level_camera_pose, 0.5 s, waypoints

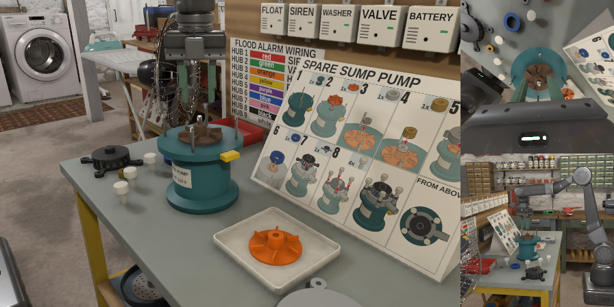R -64 184 691, 0 100 1, 100 0 1, 41. Base. Camera 396, 0 41 91, 100 1 0
R484546423500600501600500501041 B500500500

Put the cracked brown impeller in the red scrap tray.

R485549417500600500600500501041
